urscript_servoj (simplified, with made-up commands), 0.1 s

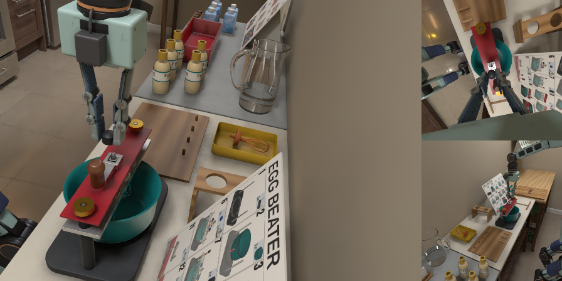R joints -5 17 -11 99 4 65 85, 498 -31 1055, 1 0 -100, 100 -3 1, 21. Torso joints 342. Base. Camera 672 -449 1380, -3 81 -59, 98 15 15
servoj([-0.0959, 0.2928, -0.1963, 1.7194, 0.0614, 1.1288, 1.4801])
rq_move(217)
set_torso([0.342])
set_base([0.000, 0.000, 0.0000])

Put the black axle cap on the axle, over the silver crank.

servoj([-0.0945, 0.3038, -0.1975, 1.7415, 0.0608, 1.0953, 1.4764])
rq_move(255)
